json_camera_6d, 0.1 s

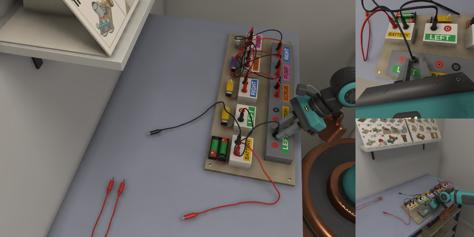R 299 38 988, -67 54 52, -14 -77 62, 22. Camera 852, 0 -63 -78
{"arm": {"position": [0.299, 0.038, 0.988], "rotation": [-0.731, -0.342, -0.591, -0.141, -0.771, 0.621], "gripper": 0.022}}

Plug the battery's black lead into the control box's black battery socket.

{"arm": {"position": [0.300, 0.036, 0.987], "rotation": [-0.733, -0.339, -0.589, -0.141, -0.771, 0.620], "gripper": 0.022}}
